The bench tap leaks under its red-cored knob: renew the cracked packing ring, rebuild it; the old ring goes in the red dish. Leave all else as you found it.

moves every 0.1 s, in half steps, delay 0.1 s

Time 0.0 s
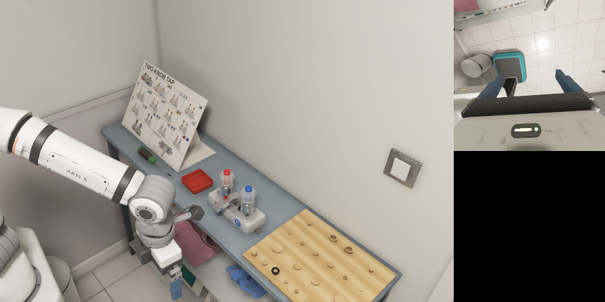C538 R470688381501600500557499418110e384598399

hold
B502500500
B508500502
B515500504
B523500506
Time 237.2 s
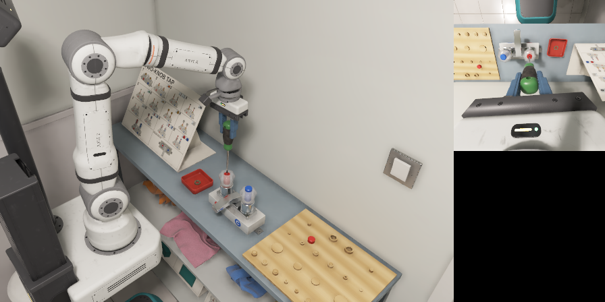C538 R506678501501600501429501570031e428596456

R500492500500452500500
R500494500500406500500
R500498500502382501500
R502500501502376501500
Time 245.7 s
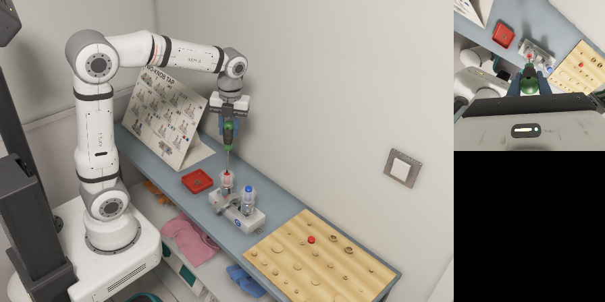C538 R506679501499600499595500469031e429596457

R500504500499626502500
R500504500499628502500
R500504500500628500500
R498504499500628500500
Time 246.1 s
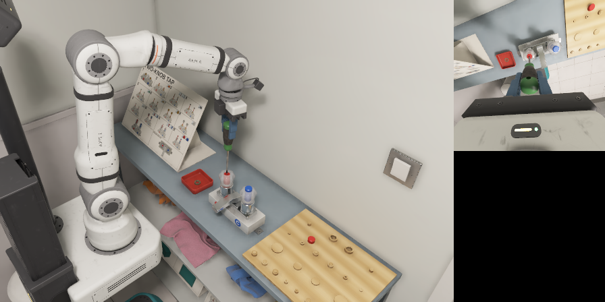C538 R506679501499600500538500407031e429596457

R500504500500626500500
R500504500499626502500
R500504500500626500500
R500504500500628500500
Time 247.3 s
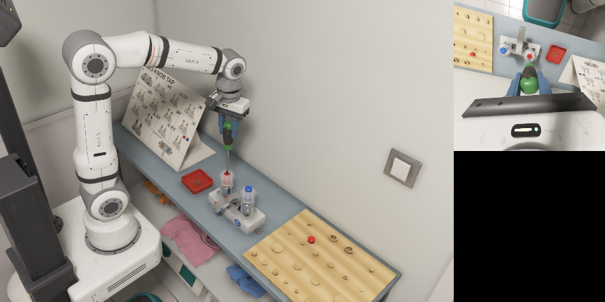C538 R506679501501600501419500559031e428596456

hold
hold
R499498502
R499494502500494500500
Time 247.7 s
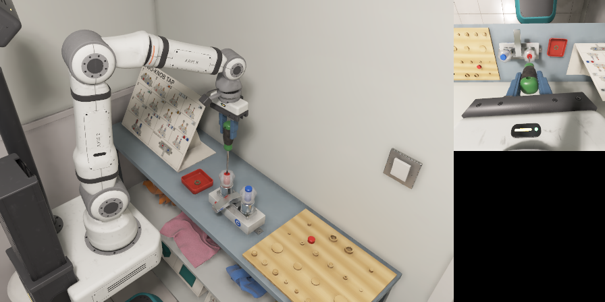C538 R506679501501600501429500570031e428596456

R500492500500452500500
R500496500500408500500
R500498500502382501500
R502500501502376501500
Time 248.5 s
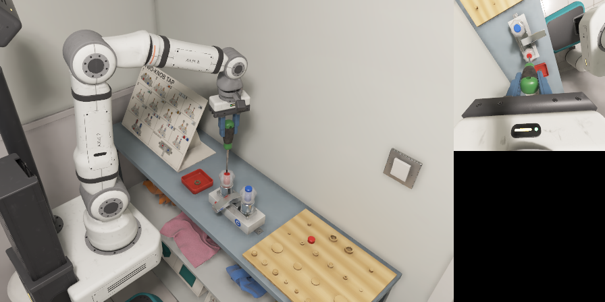C538 R506678501500600501412500452031e428596456

R500498500502374501500
R500498500502374501500
R500498500502376501500
R500500500500376500500
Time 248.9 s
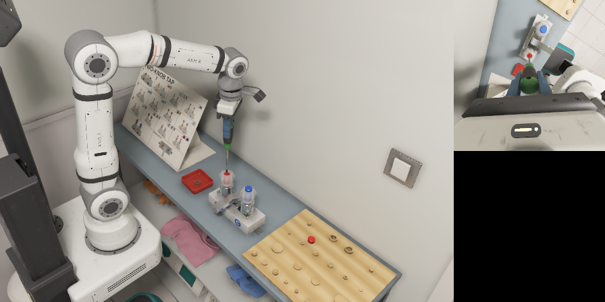C538 R506678501498600501481501402031e429596456

R500500500500376500500
R500500500500376500500
R500498500502376501500
R500498500502374501500
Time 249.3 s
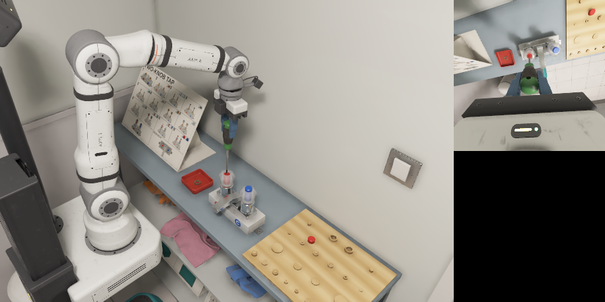C538 R506678501498600499562500422031e429596457

R500500500500374500500
R500500500500376500500
R498500499500376500500
R498498499502376501500
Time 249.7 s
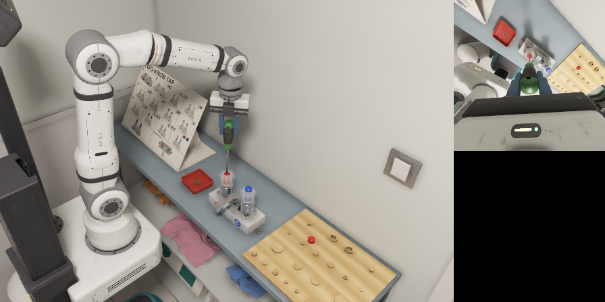C538 R506678501499600498600501497031e429596457

R500500500502374501500
R500500500502382501500
R500506500501424498500
R498508499501476498500
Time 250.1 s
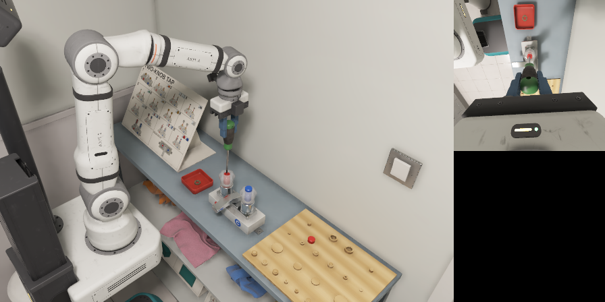C538 R506678501500600498575501566031e429596457

R500506500500542500500
R501504498499592502500
R502504501499620502500
R500504500498626499500
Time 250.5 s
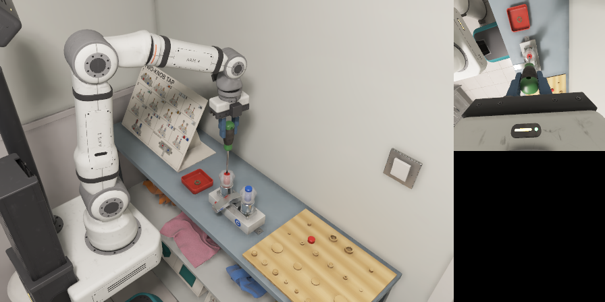C538 R506679501500600499590500543031e429596457

R500504500498628499500
R500504500500628500500
R501504498499628502500
R500504500499626502500
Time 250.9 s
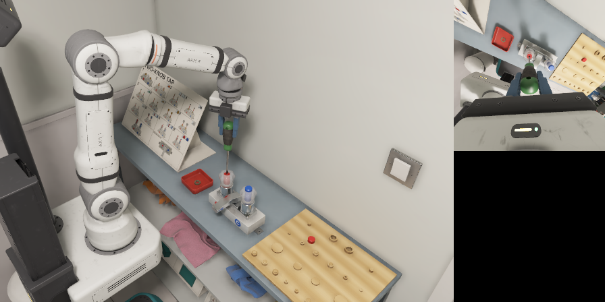C538 R506679501500600499591500459031e429596457

R500504500499626502500
R498504499500628500500
R498504499500628500500
R500504500500626500500
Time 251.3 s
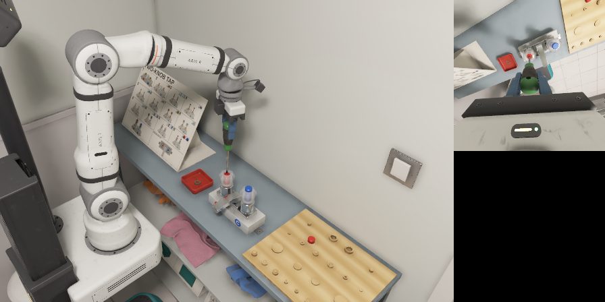C538 R506679501499600500527501404031e429596457

R500504500499626502500
R500504500499628502500
R500504500500628500500
R500504500500626500500
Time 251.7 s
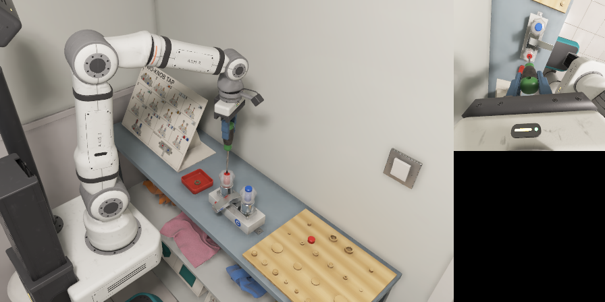C538 R506679501499600501444501417031e429596456

R500504500500626500500
R500504500498628499500
R499504502498628499500
R499504502500626500500
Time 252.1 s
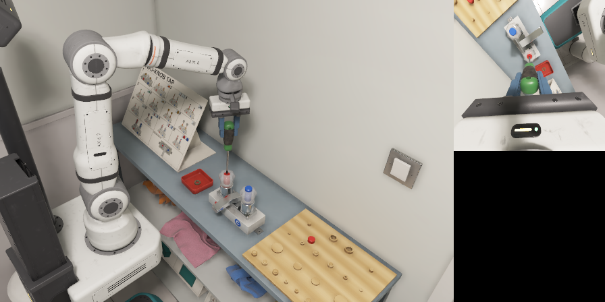C538 R506679501501600501401501489031e428596456

R500504500500626500500
R500504500500620500500
R500504500500580500500
hold
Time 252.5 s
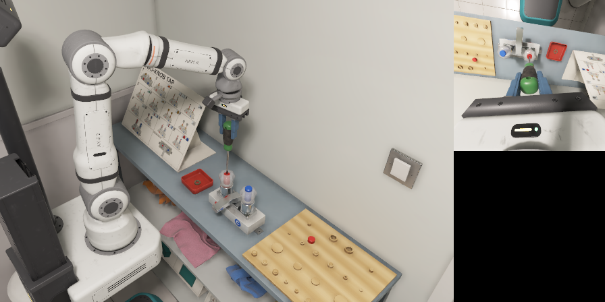C538 R506679501501600501425500566031e428596456

hold
hold
R499498502
R499494502500494500500
R500492500500454500500
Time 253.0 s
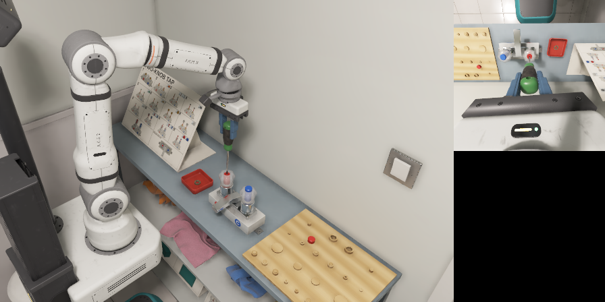C538 R506679501501600501429500570031e428596456

R500496500500408500500
R500498500500382500500
R502500501502376501500
R500498500502374501500
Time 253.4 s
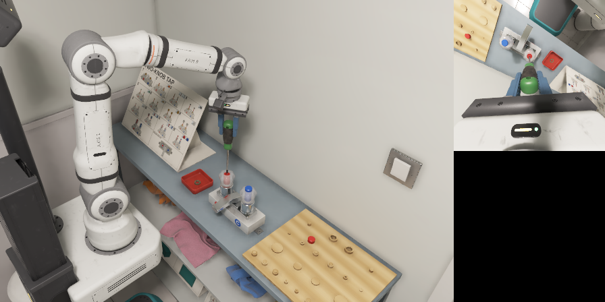C538 R506678501501600501401501515031e427596456

R500500500502374501500
R500500500500376500500
R500500500500376500500
R500498500500376500500
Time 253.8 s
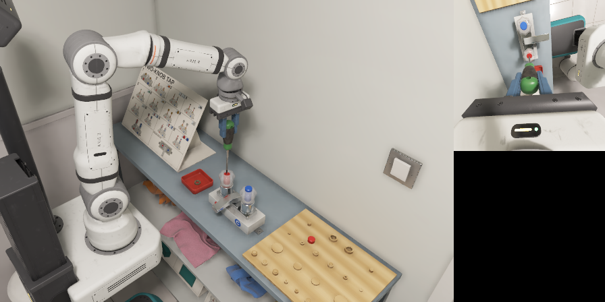C538 R506678501499600501425500434031e428596456

R500498500502376501500
R500498500502376501500
R500500500500374500500
R500500500500374500500
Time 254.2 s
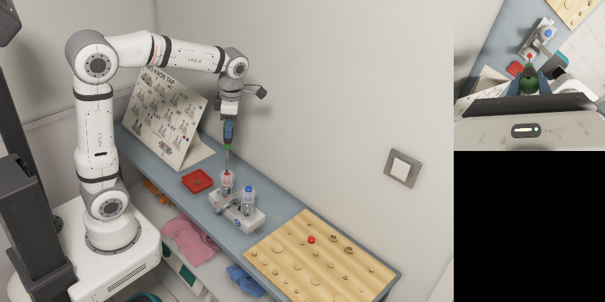C538 R506678501498600501502501400031e429596457

R500500500500376500500
R500498500502376501500
R500500500502376501500
R500500500500376500500
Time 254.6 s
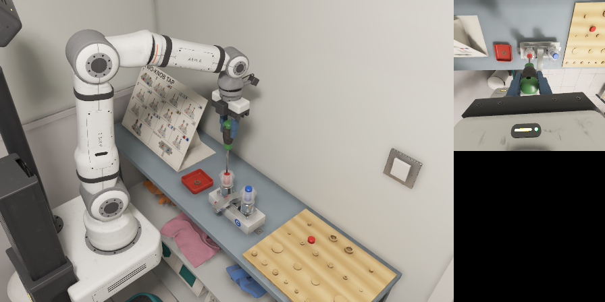C538 R506678501498600499578501437031e429596457

R500500500500376500500
R498498499500374500500
R498498499502374501500
R500498500502376501500
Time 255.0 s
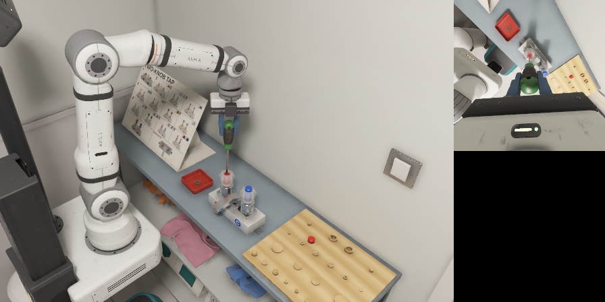C538 R506678501500600498598501519031e429596457

R500500500500384500500
R500506500501424498500
R498510499500476500500
R501508498500542500500
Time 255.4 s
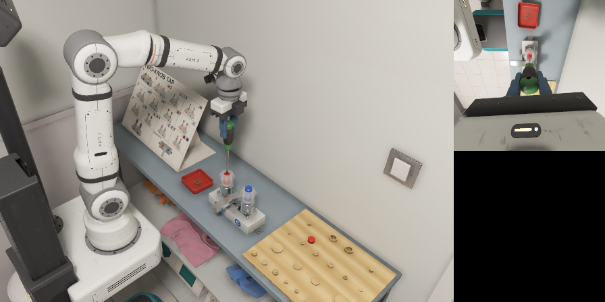C538 R506679501501600499566500575031e428596456

R501504498500592500500
R500504500500620500500
R500504500497626501500
R500504500497626501500
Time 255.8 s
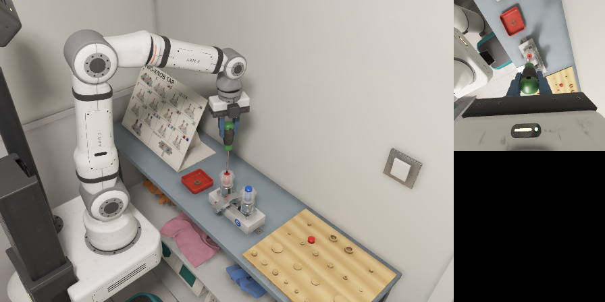C538 R506679501500600499597500523031e429596457

R500504500499626502500
R500504500500628500500
R500504500500628500500
R500504500499626502500
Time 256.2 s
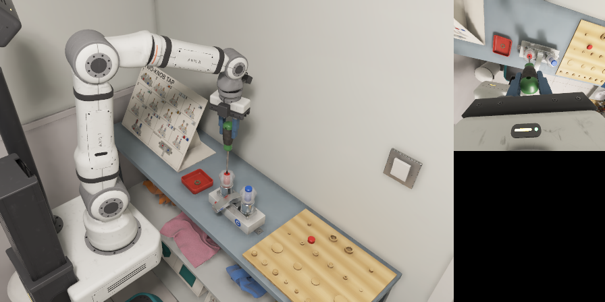C538 R506679501499600499580500440031e429596457

R500504500499626502500
R500504500500628500500
R500504500498628499500
R500504500500626500500
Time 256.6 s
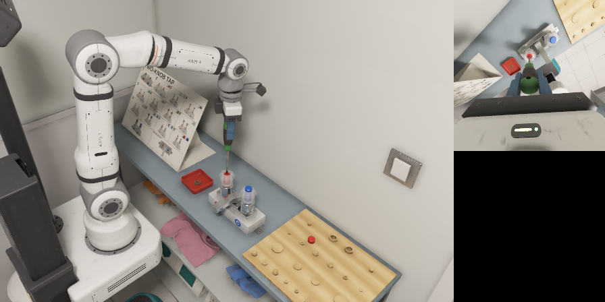C538 R506679501499600500506501400031e429596457

R500504500500626500500
R500504500500626500500
R500504500500628500500
R500504500500628500500
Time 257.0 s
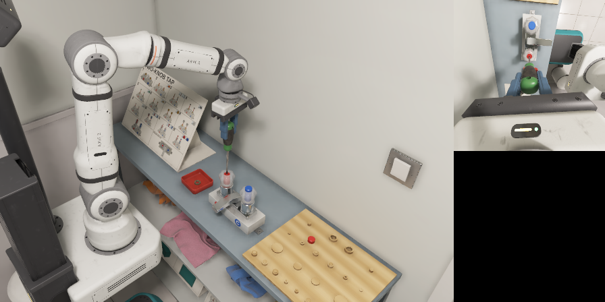C538 R506679501499600501436501423031e429596456

R500504500500626500500
R500504500498626499500
R499504502498626499500
R500504500498628499500
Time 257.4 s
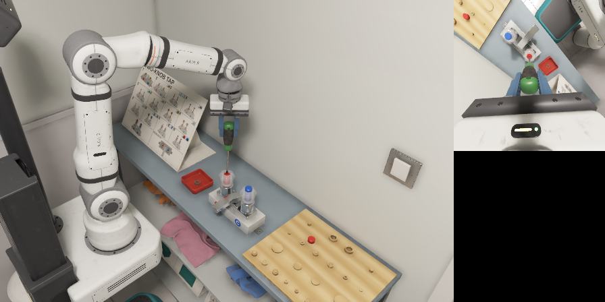C538 R506679501501600501401500511031e428596456

R500504500500620500500
R500504500500580500500
hold
hold
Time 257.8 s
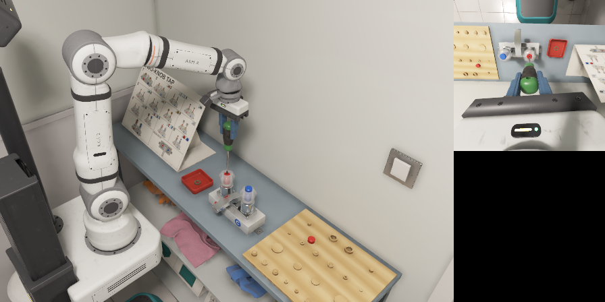C538 R506679501501600501428500570031e428596456

hold
R500498500
R500494500500494500500
R500492500500456500500
R500496500500416500500
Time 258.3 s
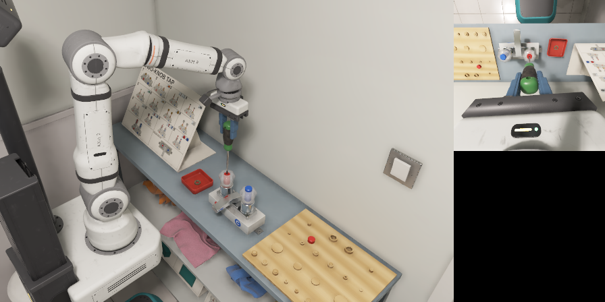C538 R506679501501600501428500569031e428596456

R500498500500392500500
R500500500502386501500
R500498500502384501500
R500500500502384501500
